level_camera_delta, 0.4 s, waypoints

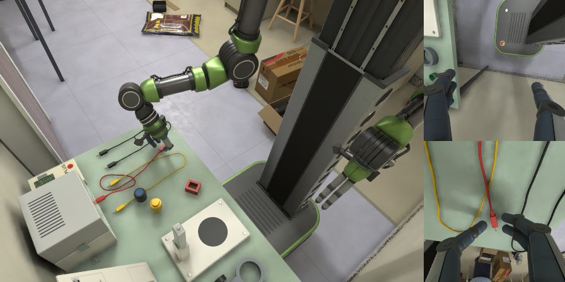R -148 841 592, 4 99 9, -82 -2 57, 24, tips 0 -21 145, 12 20 146, -12 20 147. L 392 722 364, -16 98 -11, 79 20 58, 126, tips 0 75 145, 12 -74 147, -12 -74 147. Base. Camera 873, 4 81 59, 100 -4 0

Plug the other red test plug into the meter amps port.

R500517500500500500499t500501500i500500500m500500500 L500500500
